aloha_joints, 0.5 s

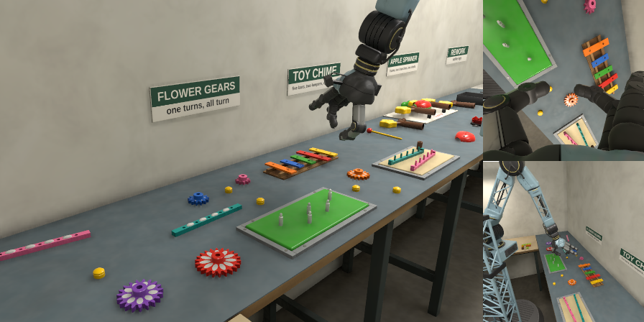R joints 92 30 30 136 75 -8 -59, 305 -472 184, 22 -26 -94, 4 -96 27, 42, tips 0 -36 160, 30 121 160, 0 29 160, -30 121 160. Torso joints 586. Base. Camera 765 534 478, -18 -93 -33, -98 19 0
[1.604, 0.527, 0.519, 2.376, 1.315, -0.143, -1.027, 0.27, 0.000, -0.036, 0.160, 0.030, 0.121, 0.160, 0.000, 0.029, 0.160, -0.030, 0.121, 0.160, 0.586, 0.000, 0.000, 0.000]

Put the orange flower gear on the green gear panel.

[1.633, 0.711, 0.505, 2.291, 1.317, -0.328, -0.985, 0.25, 0.000, -0.033, 0.158, 0.030, 0.125, 0.157, 0.000, 0.028, 0.160, -0.030, 0.125, 0.157, 0.586, 0.000, 0.000, 0.000]
